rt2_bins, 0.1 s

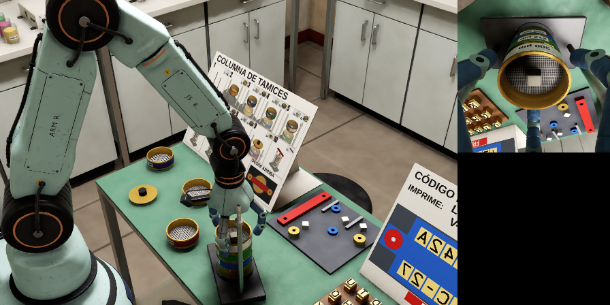R 331 -128 127, 0 -1 -100, 83 56 0, 88, tips 0 -52 147, 45 26 147, -45 26 147. Base. Camera -131 -763 922, 47 65 -59, 79 -61 -4

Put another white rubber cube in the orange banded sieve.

0 128 128 139 128 128 128 96 128 128 128 128 128 128 128 128 128 128 128 128
